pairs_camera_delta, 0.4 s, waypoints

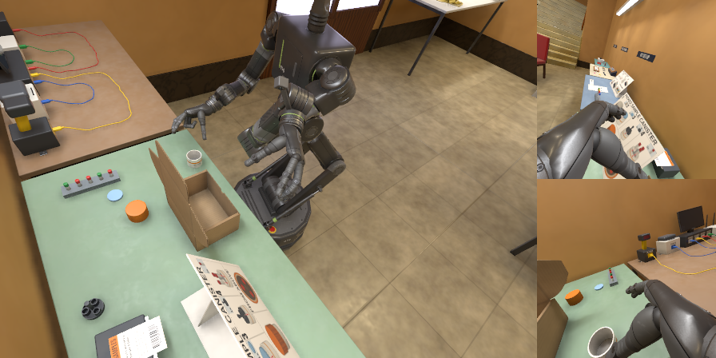R -311 -179 1086, -19 98 -8, -96 -21 -19, 96, tips 15 -12 123, 24 105 124, 6 106 125, -10 40 67, -21 39 60. L -9 -5 617, -71 71 -5, -62 -58 53, 96, tips 15 12 123, 21 -106 124, 4 -106 125, -13 -107 122, -28 -104 102. Base. Camera 1648, 14 -64 -76

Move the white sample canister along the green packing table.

R: position x=+2 y=+4 z=+9 rotation rx=-0.2 ry=+3.0 rz=-1.4 thumb thumb_x=+0 thumb_y=+0 thumb_z=+0 index index_x=+0 index_y=+0 index_z=+0 middle middle_x=+0 middle_y=+0 middle_z=+0 ring ring_x=+0 ring_y=+0 ring_z=+0 little little_x=+0 little_y=+0 little_z=+0 | L: position x=+0 y=+0 z=+0
